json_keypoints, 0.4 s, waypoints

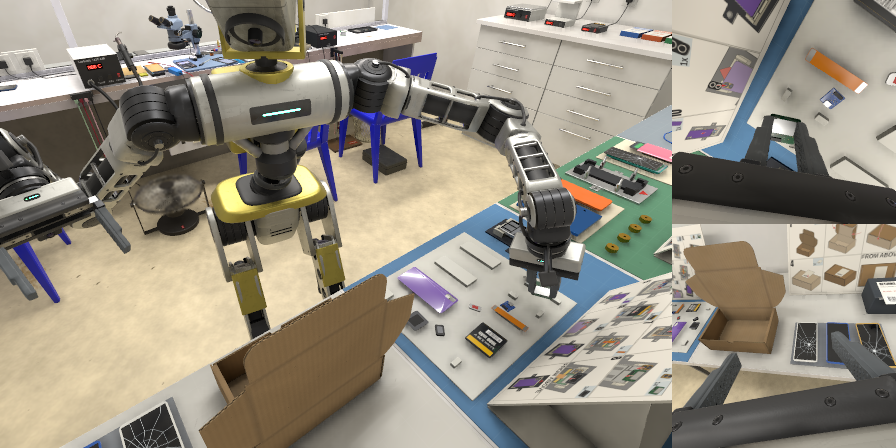R 287 -357 250, 78 36 -52, 45 -89 5, 110. L 490 384 61, 9 29 -95, -85 -48 -22, 26. Base. Camera 766 -195 609, -71 33 -62, 42 91 0
{"right": {"points": [194.2, -400.6, 312.3, 258.2, -299.4, 246.9, 316.5, -415.4, 253.7]}, "left": {"points": [479.9, 349.3, 175.2, 470.6, 372.9, 55.6, 510.1, 395.0, 65.9]}, "base": [0.0, 0.0, 0.000]}

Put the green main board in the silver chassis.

{"right": {"points": [194.3, -400.7, 312.2, 258.4, -299.5, 246.8, 316.6, -415.5, 253.6]}, "left": {"points": [427.2, 401.8, 179.9, 444.9, 418.6, 60.4, 467.1, 453.0, 76.6]}}
